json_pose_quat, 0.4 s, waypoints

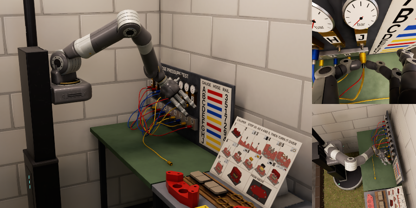R 681 -99 241, 62 -13 -77, -21 -98 0, 9, tips 0 -19 159, 30 95 176, 0 13 161, -30 96 176. Base. Camera -509 -1946 830, 47 85 -26, 88 -48 -1
{"arm": {"position": [0.681, -0.099, 0.241], "rotation": [0.034, 0.936, -0.098, 0.336], "gripper": 0.009, "thumb": [0.000, -0.019, 0.159], "index": [0.030, 0.095, 0.176], "middle": [0.000, 0.013, 0.161], "ring": [-0.030, 0.096, 0.176]}, "base": [0.000, 0.000, 0.000]}

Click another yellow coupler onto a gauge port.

{"arm": {"position": [0.693, -0.102, 0.241], "rotation": [0.025, 0.939, -0.073, 0.336], "gripper": 0.000, "thumb": [0.000, -0.008, 0.152], "middle": [0.000, -0.003, 0.151], "ring": [-0.030, 0.094, 0.177]}}
